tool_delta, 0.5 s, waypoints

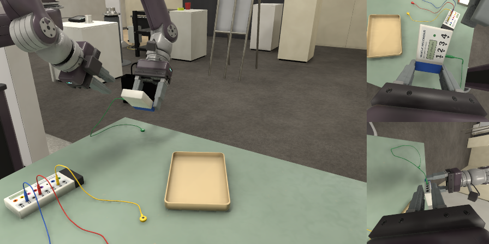R -195 229 741, 39 66 64, 24 -75 62, 21. L -108 303 802, -23 75 -62, -94 0 34, 59. Camera 424, 0 41 91, 100 1 0

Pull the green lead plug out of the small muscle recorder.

R497494572497500499500 L501500499500500500490
